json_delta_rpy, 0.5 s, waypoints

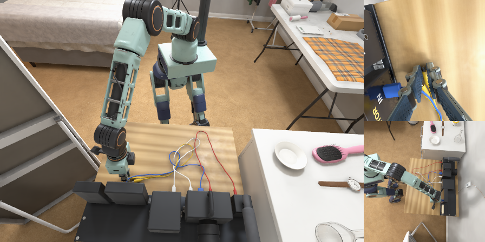R 507 -401 24, 5 -5 -100, -96 27 -6, 11. Camera 807 -303 735, -57 24 -79, 32 95 6

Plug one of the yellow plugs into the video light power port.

{"arm": {"position": {"x": -12.0, "y": -0.2, "z": 1.5}, "rotation": {"roll": 0.0, "pitch": 0.0, "yaw": 3.0}, "grip": 0.00}}
